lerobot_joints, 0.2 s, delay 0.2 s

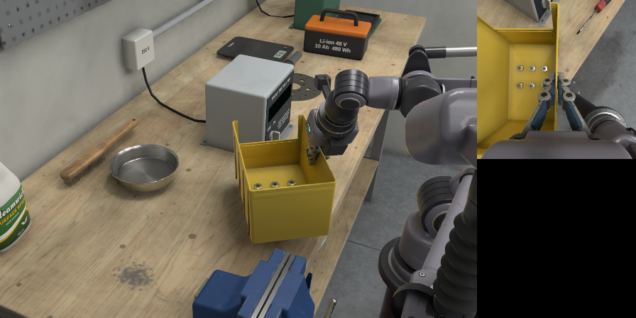R joints -15 -40 97 -30 81 -106, 243 -55 1037, 28 -43 -86, -84 -54 0, 2. Camera 40 770 1599, 33 -75 -56, -91 -42 2
{"j1.pos": -15.0, "j2.pos": -40.4, "j3.pos": 97.3, "j4.pos": -29.6, "j5.pos": 81.0, "j6.pos": -105.5, "grip.pos": 2}

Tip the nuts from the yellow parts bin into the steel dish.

{"j1.pos": -15.0, "j2.pos": -41.4, "j3.pos": 91.1, "j4.pos": -29.7, "j5.pos": 80.7, "j6.pos": -105.2, "grip.pos": 0}
